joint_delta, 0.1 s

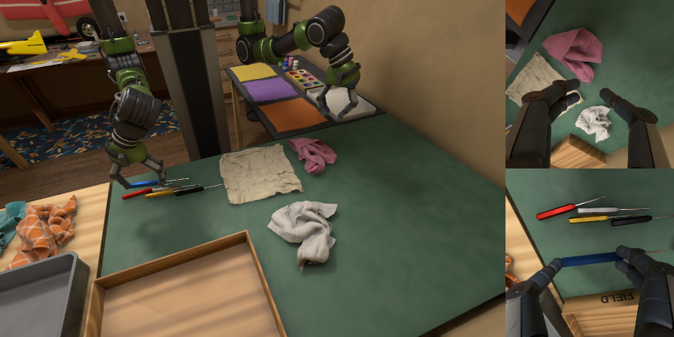R joints -8 1 99 -41 -107 -86, 458 -234 125, 0 0 -100, 11 99 0, 76, tips 0 -48 145, 12 46 146, -12 45 147. L joints 17 -2 119 -15 -80 -159, 465 364 221, 0 0 -100, 77 64 0, 28, tips 0 23 145, 12 -22 146, -12 -22 147. Torso joints 738. Base. Camera 985 -63 600, -69 21 -70, 32 95 -4

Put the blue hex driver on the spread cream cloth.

R487503495501493513486t500511500i500491500m500491500 L500501501500499500501t500500500i500499500m500500500 B500500500
